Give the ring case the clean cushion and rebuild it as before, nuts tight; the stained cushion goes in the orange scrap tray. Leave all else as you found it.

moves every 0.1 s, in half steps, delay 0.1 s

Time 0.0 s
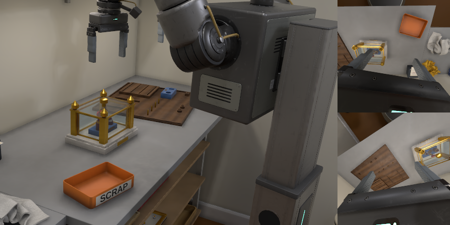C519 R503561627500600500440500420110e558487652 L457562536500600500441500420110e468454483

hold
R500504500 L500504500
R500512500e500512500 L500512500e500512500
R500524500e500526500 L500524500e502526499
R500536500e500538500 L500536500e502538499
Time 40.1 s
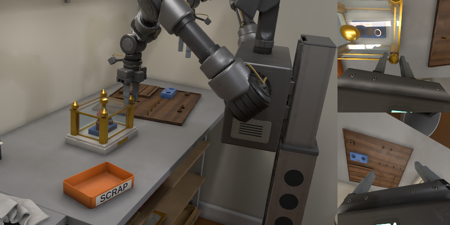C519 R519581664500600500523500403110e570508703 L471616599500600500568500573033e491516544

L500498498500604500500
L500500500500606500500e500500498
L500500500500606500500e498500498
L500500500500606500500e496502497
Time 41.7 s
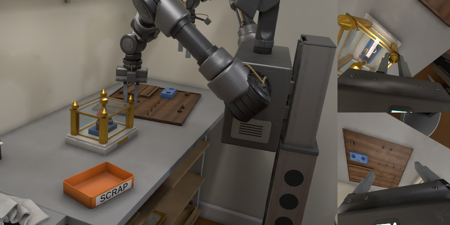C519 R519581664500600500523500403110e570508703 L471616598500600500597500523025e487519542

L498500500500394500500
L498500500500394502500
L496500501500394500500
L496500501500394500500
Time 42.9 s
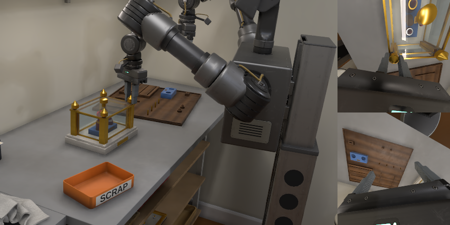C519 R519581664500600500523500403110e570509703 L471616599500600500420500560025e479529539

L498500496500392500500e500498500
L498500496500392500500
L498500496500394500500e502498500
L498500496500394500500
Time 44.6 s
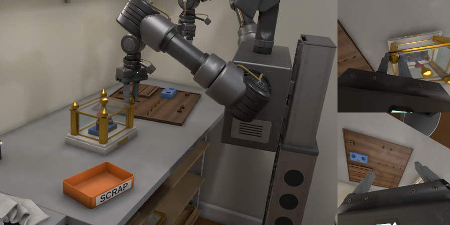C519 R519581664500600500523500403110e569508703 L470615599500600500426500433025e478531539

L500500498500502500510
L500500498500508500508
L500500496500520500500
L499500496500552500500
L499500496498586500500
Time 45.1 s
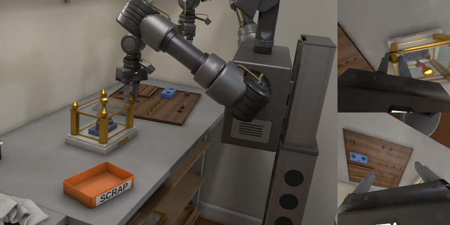C519 R519581664500600500523500403110e570508703 L471615599500600500421500439025e478530539

L499500496498602500500e515478504
L499500496500606500500
L500498500500608500500
L500500500498608500500e517478508
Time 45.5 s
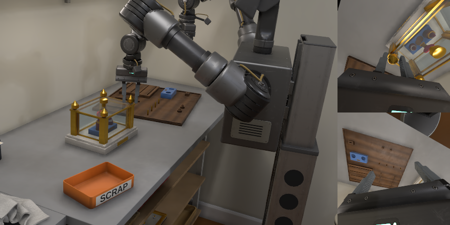C519 R519581664500600500523500403110e569508703 L470615599500600500400500504033e480527539

L500500500500604500500
L502500500500606500500
L500500500500606500500e519478508
L500500500500604500500
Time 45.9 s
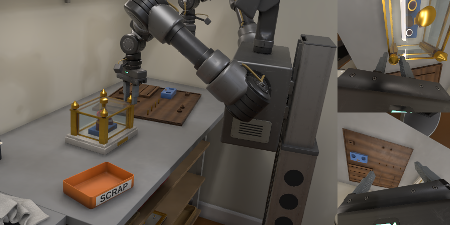C519 R519581664500600500523500403110e569508703 L471615599500600500433500574033e484523540

L500498500500606500500
L500500500500606500500
L500500500500606502500e521478509
L502500498500606500500
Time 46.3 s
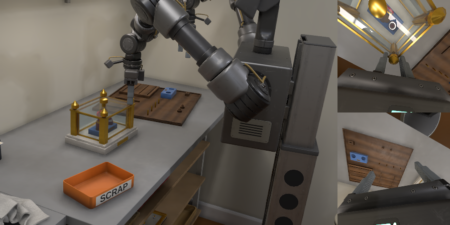C519 R519581664500600500523500403110e569508703 L470615599500600500505500600033e488519542

L502498498500604500500
L500500500500606500500e508494503
L498500500500606500500
L500500500500606500500e500500498
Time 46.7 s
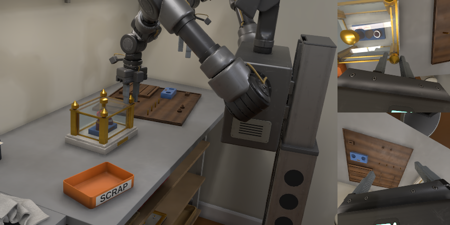C519 R519581664500600500523500403110e569508703 L471615598500600500575500566033e491515544

L500498500500604500500e493504495
L500500500500604500500
L500500500500604500500e502498500
L500500500500598500500
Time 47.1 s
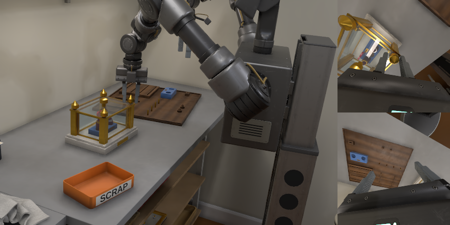C519 R519581664500600500523500403110e570508703 L470616599500600500600500493033e492515544

L500500500500564500500e498500498
hold
hold
hold
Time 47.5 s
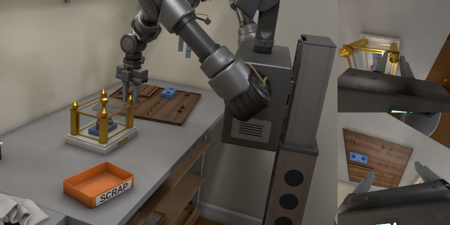C519 R519581664500600500523500403110e569508703 L470615599500600500586500449033e491515544

L500500500500494500487
L500500500500480500500
L500500500500446500500
L500498500500414500500
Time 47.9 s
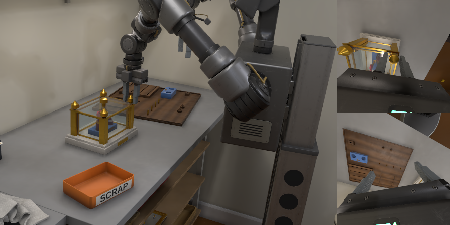C519 R519581664500600500523500403110e569508703 L470616599500600500589500454026e491515544

L500498500500398500500
L498498500502394500492
L498498500502394500500e485516490
L498498500500394500500
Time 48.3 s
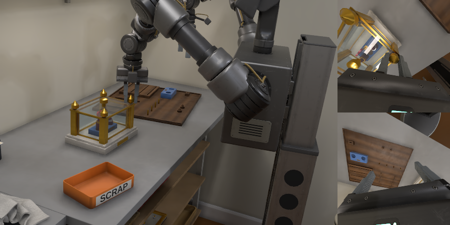C519 R519581664500600500523500403110e569508703 L471616599500600500597500523025e487519541

L498498500500394500500
L498498500502396500500
L496498501500394500500
L496498499500394500500e487516496
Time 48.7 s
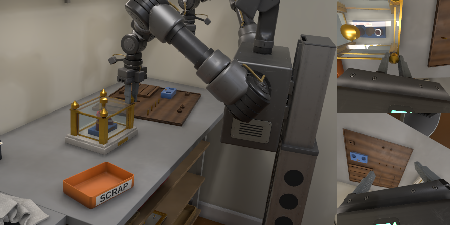C519 R519581664500600500523500403110e570508703 L471616599500600500552500585025e483523540

L496498499500394502500
L498498498500394502500
L498498496500394500500
L498498496500394500500e489516495
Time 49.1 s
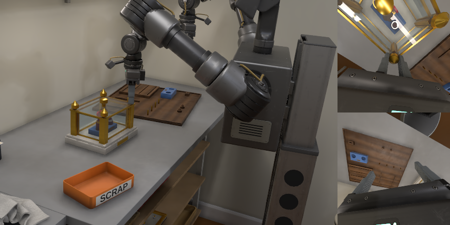C519 R519581664500600500523500403110e570508703 L471615599500600500466500594025e479529539

L498498496500394500500e499500496
L498498496500396500500
L498498496500394502500e500498498
L498498496500394500500e502494500
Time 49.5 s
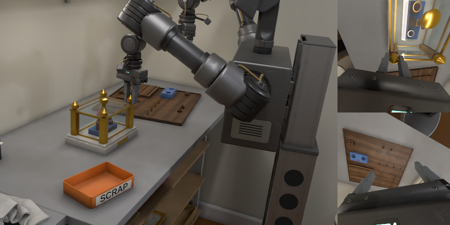C519 R519581664500600499523500403110e570509703 L471615599500600500414500551025e479530539

L498498496500394500500e500498498
L498500496500394500500e502498500
L499500496500394500500
L499500496500402500500e494510499
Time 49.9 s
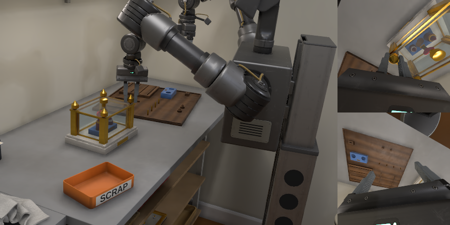C519 R519581664500600500523500403110e569508703 L471615599500600501406500466025e478530538

L499498496500438500500
L499496496498476500500e506490503
L499496496
hold
